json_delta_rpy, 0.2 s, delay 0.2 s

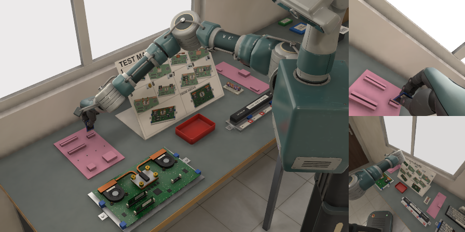R 678 -313 880, 13 -9 -99, 65 -74 16, 0, tips 15 42 123, 23 53 125, 7 53 125, -10 41 58, -21 41 53. Base. Camera 325 780 1802, 4 -78 -63, -100 -5 0

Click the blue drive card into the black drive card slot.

{"arm": {"position": {"x": -38.2, "y": 30.7, "z": 13.0}, "rotation": {"roll": 1.3, "pitch": -6.0, "yaw": 0.2}, "little": {"little_x": -0.3, "little_y": 1.1, "little_z": -0.7}}}
